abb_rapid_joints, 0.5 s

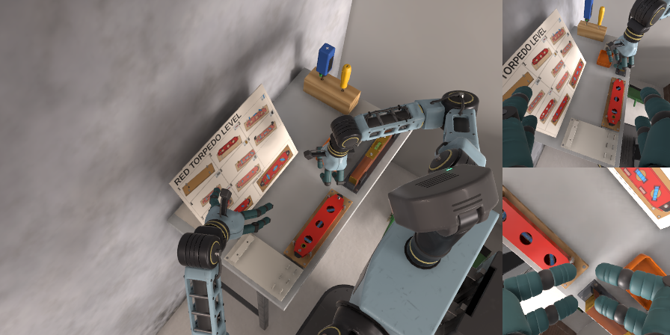R joints 26 67 -43 130 65 -84 98, 372 -236 935, 9 10 -99, 70 -71 -1, 16, tips 19 -16 109, 19 16 109, -19 16 109, -19 -16 109. L joints 40 37 -17 122 -91 91 -102, 435 82 1181, 17 -76 -63, -96 -28 9, 112, tips 19 66 131, 19 -66 131, -19 -66 131, -19 66 131. Torso joints 769. Base. Camera 114 412 2204, 31 -37 -88, -80 -60 -3
T_ROB_R: MoveAbsJ [26.2,67.5,-42.9,129.6,64.5,-84.2,97.5], vmax, fine, tool0;
T_ROB_R: g_MoveTo 15.9;
T_ROB_R: Set_thumb [18.5,-16.1,109.3];
T_ROB_R: Set_index [18.6,16.1,109.3];
T_ROB_R: Set_middle [-18.6,15.9,108.9];
T_ROB_R: Set_ring [-18.6,-16.0,109.0];
T_ROB_L: MoveAbsJ [40.4,36.5,-16.5,121.8,-91.1,90.5,-102.5], vmax, fine, tool0;
T_ROB_L: g_MoveTo 111.7;
T_ROB_L: Set_thumb [18.6,66.1,131.0];
T_ROB_L: Set_index [18.6,-66.2,131.0];
T_ROB_L: Set_middle [-18.6,-66.2,131.0];
T_ROB_L: Set_ring [-18.6,66.2,131.0];
Set_torso [768.6];
Set_base [0.0,0.0,0.0];

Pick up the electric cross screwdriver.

T_ROB_R: MoveAbsJ [26.3,67.3,-42.9,129.5,64.5,-84.4,97.4], vmax, fine, tool0;
T_ROB_R: g_MoveTo 58.7;
T_ROB_R: Set_thumb [18.5,-44.4,130.8];
T_ROB_R: Set_index [18.6,46.3,131.7];
T_ROB_R: Set_middle [-18.6,46.1,131.3];
T_ROB_R: Set_ring [-18.6,-46.3,131.3];
Set_base [-0.1,0.2,0.0];
